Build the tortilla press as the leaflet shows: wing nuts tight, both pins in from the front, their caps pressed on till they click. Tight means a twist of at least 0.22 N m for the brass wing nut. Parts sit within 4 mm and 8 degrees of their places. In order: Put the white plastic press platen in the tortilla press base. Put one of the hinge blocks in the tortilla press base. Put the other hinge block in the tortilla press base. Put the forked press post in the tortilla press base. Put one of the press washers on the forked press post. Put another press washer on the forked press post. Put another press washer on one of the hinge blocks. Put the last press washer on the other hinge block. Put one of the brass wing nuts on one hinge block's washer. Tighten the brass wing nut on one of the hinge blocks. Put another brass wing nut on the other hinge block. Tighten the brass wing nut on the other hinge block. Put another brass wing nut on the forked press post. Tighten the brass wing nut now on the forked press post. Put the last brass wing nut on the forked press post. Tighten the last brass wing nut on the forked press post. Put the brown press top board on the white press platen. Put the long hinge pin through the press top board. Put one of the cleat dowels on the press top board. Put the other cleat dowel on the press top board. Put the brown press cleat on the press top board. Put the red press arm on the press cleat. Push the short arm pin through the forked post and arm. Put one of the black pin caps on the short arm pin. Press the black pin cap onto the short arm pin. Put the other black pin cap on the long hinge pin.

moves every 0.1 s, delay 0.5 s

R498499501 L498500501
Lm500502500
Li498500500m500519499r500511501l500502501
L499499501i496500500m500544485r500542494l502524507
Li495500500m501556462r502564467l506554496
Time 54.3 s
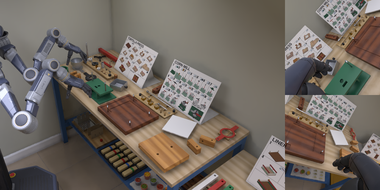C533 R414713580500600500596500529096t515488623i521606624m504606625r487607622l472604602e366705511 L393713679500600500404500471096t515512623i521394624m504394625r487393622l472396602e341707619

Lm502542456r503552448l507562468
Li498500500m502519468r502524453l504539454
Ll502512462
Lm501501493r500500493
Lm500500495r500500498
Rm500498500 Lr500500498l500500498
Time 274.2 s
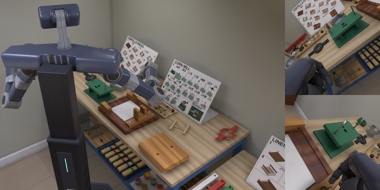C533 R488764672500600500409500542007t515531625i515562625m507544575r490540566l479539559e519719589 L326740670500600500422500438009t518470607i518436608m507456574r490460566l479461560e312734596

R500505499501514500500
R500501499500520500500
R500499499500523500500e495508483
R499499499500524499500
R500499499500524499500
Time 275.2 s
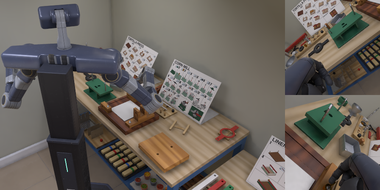C533 R488769672501600500437501577008t512530625i515563625m507544575r490540566l479539559e514727578 L326740669500600500422500438009t518470607i518436608m507456574r490460566l479461560e312734596

R501500499500495500500t515504500
Rt518506500
Rt519506500i498499500
Rt519506500i497500501
Rt520507499
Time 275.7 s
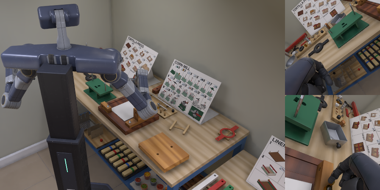C533 R487768672500600500469500595010t505528624i517562625m507544575r490540566l479539559e507733573 L326740670500600500422500438009t518470607i518436608m507456574r490460566l479461560e312734596

R501500498500498499500t522507499i497500500
R502501498500491499500t523508498i497500499
R503500498500486499500t524508498i497500499
R502500499500484500500t523508498i496499499
R501496499500484500500t522508498
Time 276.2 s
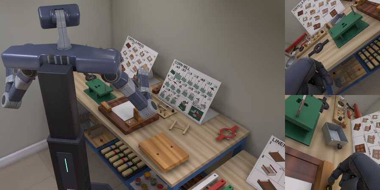C533 R487768672500600500462500593009t508529624i517562626m507544575r490540566l479539559e509731574 L326740670500600500422500438009t518470607i518436608m507456574r490460566l479461560e312734596

R500490499500486500500t521508497
R500483499500490500500i497497499
R499476499t516509496i498496498
R499480498t495500500i498498499e508491504
R499490499t487495503i499500500
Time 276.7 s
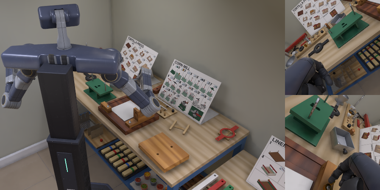C533 R488768672500600500441500581009t514530625i515564626m507544575r490540566l479539559e514727577 L326740670500600500422500438009t518470607i518436608m507456574r490460566l479461560e312734596

Rt486494503i500501501
Rt488496501i500501500
hold
R505499499t496495500i500504500
R517500501500501500500
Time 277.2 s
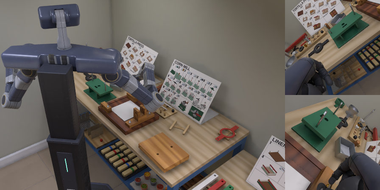C533 R488760672500600500431500573001t530536622i515561625m507544575r490540566l479539559e518722580 L326740669500600500422500438009t518470607i518436608m507456574r490460566l479461560e312734596

R530503504500502500500
R539508505500503500500
R542515505501503500500e503495502
R539523505501503500500
R532526504
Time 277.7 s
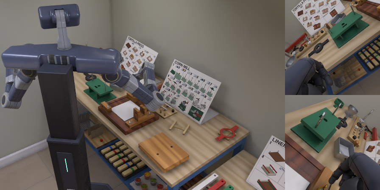C533 R490760672500600500432500573010t515529624i515564626m507544575r490540566l479539559e518722580 L326740670500600500422500438009t518470607i518436608m507456574r490460566l479461560e312734596

R521523502500502500500
R512516501500502499500
hold
hold
R500499498
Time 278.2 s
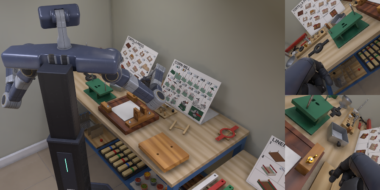C533 R510768676500600500436500577013t515527625i515566626m507544575r490540566l479539559e519721582 L326740670500600500422500438009t518470607i518436608m507456574r490460566l479461560e313734596

hold
R500505499
R499516499
R499524499
R500524499
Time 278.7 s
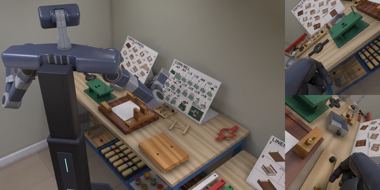C533 R515774676500600500437500578013t515527625i515566626m507544575r490540566l479539559e518722583 L326740670500600500422500438009t518470607i518436608m507456574r490460566l479461560e313734596

R500518499500501500500
hold
R500501498
Ri499501500
hold
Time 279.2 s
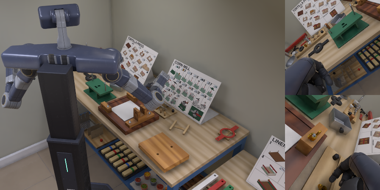C533 R515782676500600500437500578013t515527625i515566626m507544575r490540566l479539559e515724584 L326740670500600500422500438009t518470607i518436608m507456574r490460566l479461560e313734596

Rt500507500i500494500
R500501499t500506500
Rt500506500i501494500
R501502498500500500500t500505500i501492500
Rt500505500i501492500
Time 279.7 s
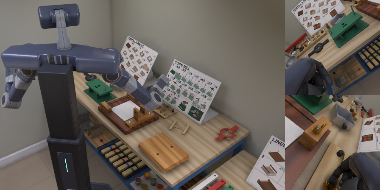C533 R515785676500600500438500578013t515527625i515566626m507544575r490540566l479539559e515725584 L326740669500600500422500438009t518470607i518436608m507456574r490460566l479461560e313734596

Rt500501500i501494499
Rt501506498i502491497m500500499r500500499
Rt501511496i502486495m500500497r500500497l500500497
Rt502516494i503483493l501500497
Rm500500497r500500497
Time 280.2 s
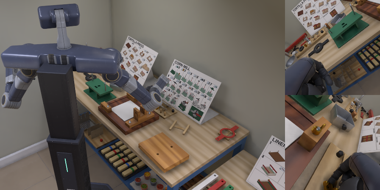C533 R515784676500600501438499578004t515534625i515562627m507544575r490540566l479539559e515725584 L326740670500600500422500438009t518470607i518436608m507456574r490460566l479461560e313734596

R500496498t501516495i503483494m500500497r500500497l501501497e505496500
R499484498m500500497
R495469499t501512496i501488496m500500497r500500497
R487458499t501506498i501494498m500500497r500500497l500500498
R478455499i501493498m500500497l500500498
